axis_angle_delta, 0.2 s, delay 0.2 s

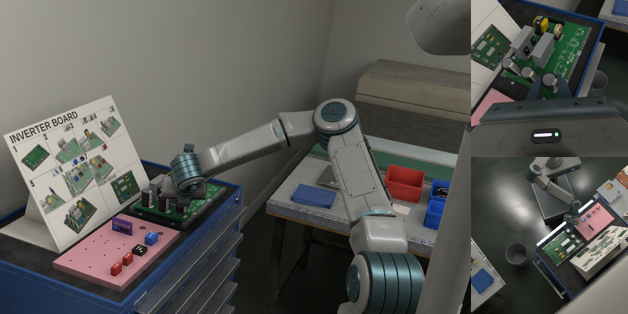R 694 -100 52, 55 -46 -69, -64 -77 0, 29. Camera -254 813 723, 60 -71 -38, -73 -67 9

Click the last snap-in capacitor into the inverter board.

position: 0.0 0.1 -0.2; rotation: 0.20 -0.19 -0.96 0.4; gripper: 0.0
